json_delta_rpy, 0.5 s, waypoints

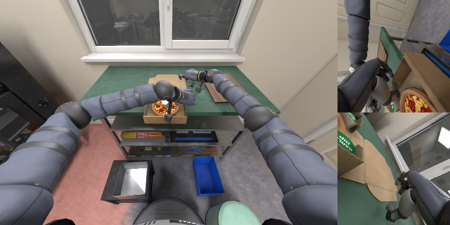R 820 -112 30, 55 15 -82, 42 80 43, 38, tips 15 10 114, 15 84 115, 6 44 74, -10 40 66, -21 39 60. L 585 -86 38, 61 0 -79, 1 100 0, 6, tips 17 -32 106, 18 -63 107, 6 -43 74, -10 -40 66, -21 -39 59. Base. Head 0 46. Camera 131 0 442, 70 0 -72, 0 -100 0

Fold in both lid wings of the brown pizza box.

{"right": {"position": {"x": -0.4, "y": 0.6, "z": -3.6}, "rotation": {"roll": 0.1, "pitch": 0.0, "yaw": 0.0}, "grip": 0.39, "thumb": {"thumb_x": 0.0, "thumb_y": 0.0, "thumb_z": 0.3}, "middle": {"middle_x": 0.0, "middle_y": 0.1, "middle_z": 0.0}, "ring": {"ring_x": -0.1, "ring_y": 0.0, "ring_z": -0.4}, "little": {"little_x": -0.1, "little_y": -0.2, "little_z": -0.2}}, "left": {"position": {"x": -0.8, "y": 0.0, "z": -6.2}, "grip": 0.04, "thumb": {"thumb_x": 0.0, "thumb_y": -2.6, "thumb_z": 0.8}, "index": {"index_x": 0.0, "index_y": 4.1, "index_z": 0.7}, "middle": {"middle_x": 0.0, "middle_y": -0.2, "middle_z": 0.6}, "ring": {"ring_x": 0.1, "ring_y": -0.1, "ring_z": 0.4}, "little": {"little_x": 0.3, "little_y": 0.0, "little_z": 1.1}}, "base": {"forward": 0.0, "left": 0.0, "turn_left": 0.1}}
